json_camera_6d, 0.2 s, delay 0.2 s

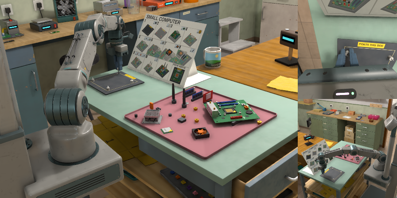R -150 -158 1788, 6 91 41, 72 25 -65, 11. Base. Camera 626, -6 -91 -41
{"arm": {"position": [-0.150, -0.158, 1.788], "rotation": [0.696, -0.334, 0.636, 0.716, 0.249, -0.653], "gripper": 0.011}, "base": [0.000, 0.000, 0.000]}

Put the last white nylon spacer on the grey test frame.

{"arm": {"position": [-0.150, -0.149, 1.791], "rotation": [0.696, -0.334, 0.636, 0.716, 0.249, -0.653], "gripper": 0.000}, "base": [0.000, 0.000, 0.000]}
